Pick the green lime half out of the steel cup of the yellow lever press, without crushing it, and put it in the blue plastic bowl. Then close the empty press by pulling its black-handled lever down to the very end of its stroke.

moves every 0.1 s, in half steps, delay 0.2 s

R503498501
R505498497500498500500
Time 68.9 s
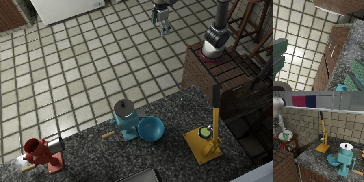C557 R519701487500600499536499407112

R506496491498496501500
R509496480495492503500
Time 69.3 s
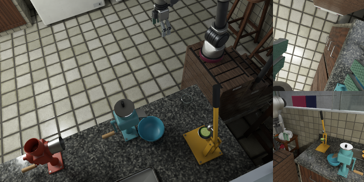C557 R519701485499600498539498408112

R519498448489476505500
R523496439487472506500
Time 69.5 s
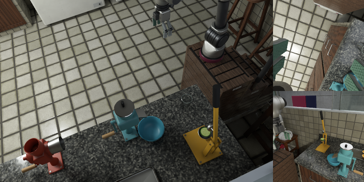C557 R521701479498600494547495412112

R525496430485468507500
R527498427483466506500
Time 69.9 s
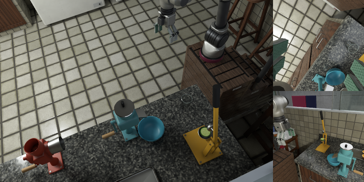C557 R525701466496599484564491424112

R526496425483466506500
R528500424481466507500
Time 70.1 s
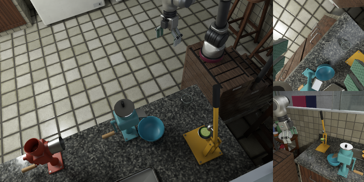C557 R528701456496597477576488436112

R529504421481466507500
R529510421483466506500
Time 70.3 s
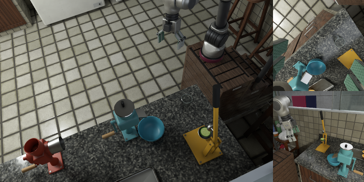C557 R531701448497595470584486447112

R529516418483466506500
R530522416483466506500
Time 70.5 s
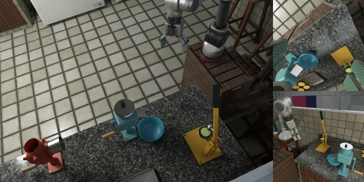C557 R533702442498594466588485456112

R532526414481466507500
R532532412481466507500
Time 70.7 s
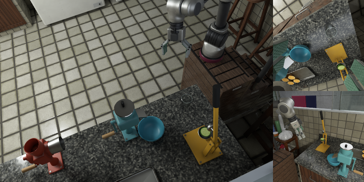C557 R536705433501592461594485468112

R532534412483466506500
R534534411483466506500
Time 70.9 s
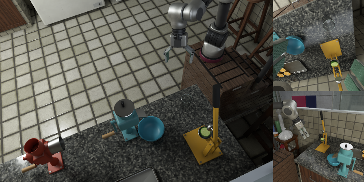C557 R540709421504589454598487484112

R534534411483466506500
R532536412483466506500
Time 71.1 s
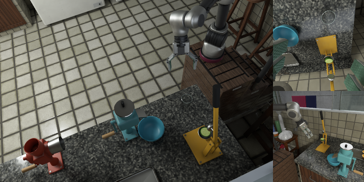C557 R544713411508586450599488497112

R532536412481466507500
R532534414483468506500
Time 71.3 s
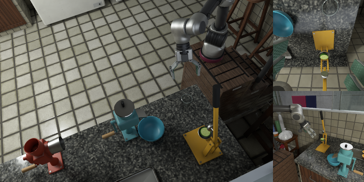C557 R547717402513583446599491510112

R530530423484472505500
R525526435487476506500
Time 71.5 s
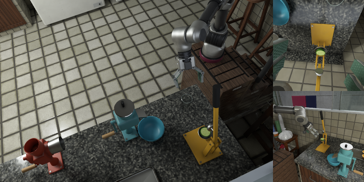C557 R549720395516581444598494519112

R521520447489480505500
R515512463490484504500
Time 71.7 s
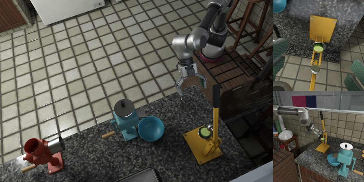C557 R552723388520579442596497528112

R510508478494490501500
R507502489496494500500
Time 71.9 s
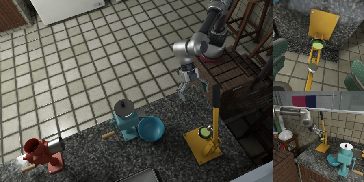C557 R553725383522578441594499534112

hold
hold
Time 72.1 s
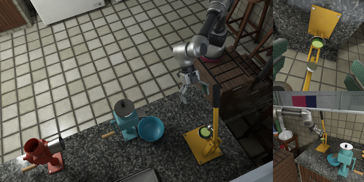C557 R554726381523577440593500537112

hold
hold
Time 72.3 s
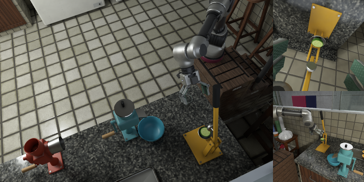C557 R554726381524577440593500537112

hold
R502494503
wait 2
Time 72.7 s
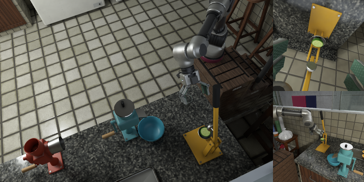C557 R554726381524577440593500537112

hold
R506504494500500500482
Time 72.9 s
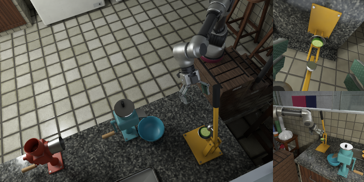C557 R554725381524577440593500537112

R510512482500500500478
R516526464
R522536451500500500472
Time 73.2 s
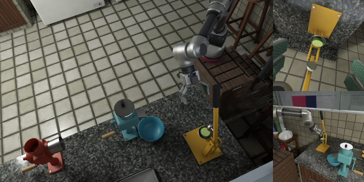C557 R555727379524577440593500537112

R528550435
R532556426498500501481
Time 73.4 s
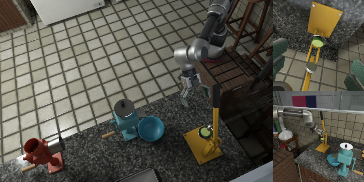C557 R556730376524577440593500537107

R532558426
R531556432
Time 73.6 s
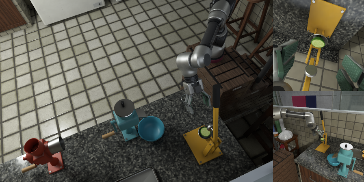C557 R560737366524577441593500537079

R526554439
R524550448
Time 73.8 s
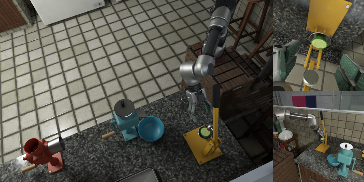C557 R562742360524577441593500537080

R517540463
R513528475
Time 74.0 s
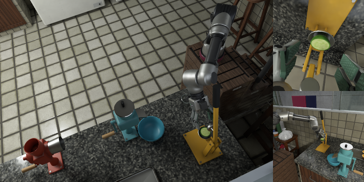C557 R565748354524577441593500537080

R506516487
R506508494
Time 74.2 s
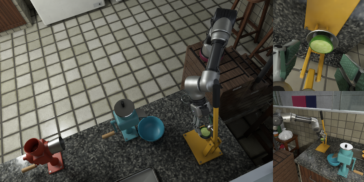C557 R566752350524577440593500537080

hold
R501498502
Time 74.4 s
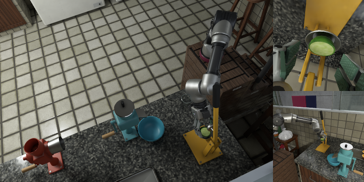C557 R567755348524577440593500537080

hold
hold
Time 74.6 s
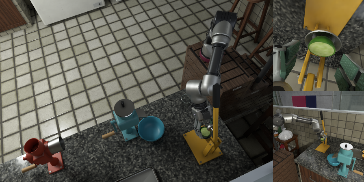C557 R567755348524577440593500537080

R503498501
R503500501500500500469
R503500501
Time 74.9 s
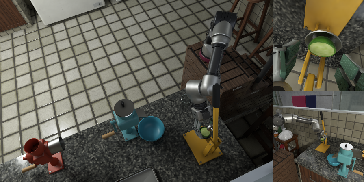C557 R567755348524577440593500537080

hold
hold
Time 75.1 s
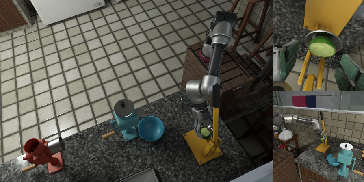C557 R567755348524577440593500537080

hold
hold
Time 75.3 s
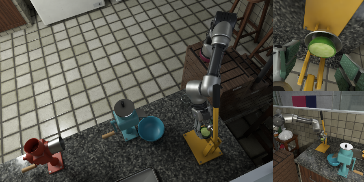C557 R567755348524577440593500537078

hold
hold
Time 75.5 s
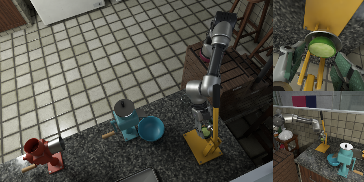C557 R567755348524577440593500537050

hold
R500492504
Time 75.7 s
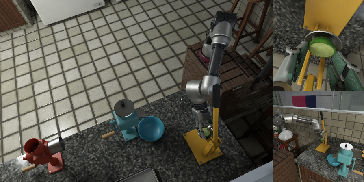C557 R567755348524577440593500537050

R500486507
R497472514
R491462524
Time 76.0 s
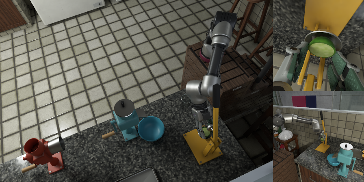C557 R567755348524577440593500537050

R483456534500504500500
R477458538502510499500
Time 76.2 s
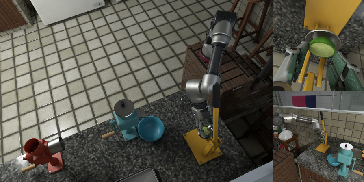C557 R566751350524577440593500537050

R470468535502518499500
R464480529500526500500
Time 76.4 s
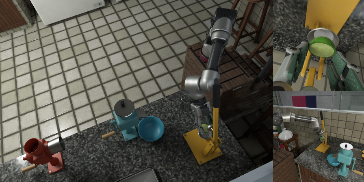C557 R564748353522577440594500535050

R459492525500532500500
R457498522502536499500
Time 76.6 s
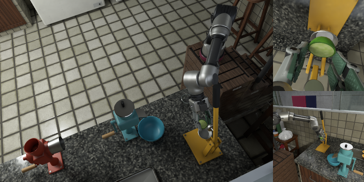C557 R561745356518577439596499528050

R457502517503538501500
R457502517503540501500
